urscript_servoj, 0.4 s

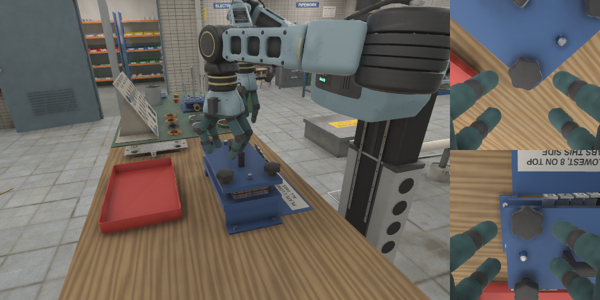R joints 131 38 -121 128 -66 69 166, 347 -111 1052, 0 0 -100, -1 100 0, 44, tips 19 -30 131, 19 30 131, -19 30 131, -19 -30 131. L joints 98 34 -92 99 -83 91 -162, 468 105 1052, 0 0 -100, -68 73 0, 44, tips 19 30 131, 19 -29 131, -19 -29 131, -19 29 131. Torso joints 743. Base. Camera 603 631 1291, -23 -88 -41, -96 26 -3
servoj([2.2873, 0.6610, -2.1192, 2.2354, -1.1520, 1.2050, 2.9021]) # right
rq_move(155) # right
set_thumb([0.019, -0.030, 0.131]) # right
set_index([0.019, 0.030, 0.131]) # right
set_middle([-0.019, 0.030, 0.131]) # right
set_ring([-0.019, -0.030, 0.131]) # right
servoj([1.7112, 0.5994, -1.6102, 1.7288, -1.4519, 1.5923, -2.8307]) # left
rq_move(156) # left
set_thumb([0.019, 0.030, 0.131]) # left
set_index([0.019, -0.029, 0.131]) # left
set_middle([-0.019, -0.029, 0.131]) # left
set_ring([-0.019, 0.029, 0.131]) # left
set_torso([0.743])
set_base([0.000, 0.000, 0.0000])

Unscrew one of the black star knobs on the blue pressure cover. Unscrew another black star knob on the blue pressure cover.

servoj([2.1853, 0.5999, -2.2078, 2.2486, -1.3135, 1.0773, 2.9934]) # right
rq_move(159) # right
set_thumb([0.019, -0.027, 0.131]) # right
set_index([0.019, 0.027, 0.131]) # right
set_middle([-0.019, 0.027, 0.131]) # right
set_ring([-0.019, -0.027, 0.131]) # right
servoj([1.6165, 0.6030, -1.6662, 1.7376, -1.5464, 1.4976, -2.8939]) # left
rq_move(158) # left
set_thumb([0.019, 0.028, 0.131]) # left
set_index([0.019, -0.027, 0.131]) # left
set_middle([-0.019, -0.027, 0.131]) # left
set_ring([-0.019, 0.027, 0.131]) # left
set_base([0.000, 0.000, -0.0001])
